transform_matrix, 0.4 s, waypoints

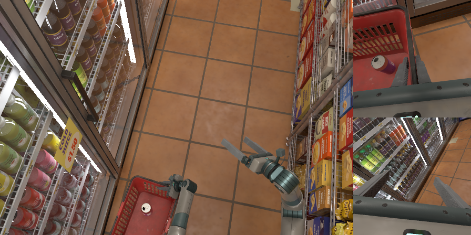R 652 25 934, 59 71 -38, 43 -68 -60, 128. L 571 354 192, 6 67 -74, 99 -12 -3, 20. Camera 139 162 2247, 40 8 -91, 20 -98 0
right matrix: 0.685 0.428 0.589 0.652 -0.191 -0.676 0.712 0.025 0.703 -0.600 -0.381 0.934; gripper: 0.128
left matrix: 0.105 0.993 0.058 0.571 0.737 -0.117 0.666 0.354 0.668 -0.027 -0.744 0.192; gripper: 0.020

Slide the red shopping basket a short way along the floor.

right matrix: 0.686 0.434 0.584 0.652 -0.183 -0.673 0.717 0.026 0.704 -0.599 -0.382 0.934
left matrix: 0.095 0.992 0.081 0.599 0.739 -0.125 0.662 0.345 0.667 -0.003 -0.745 0.192; gripper: 0.000
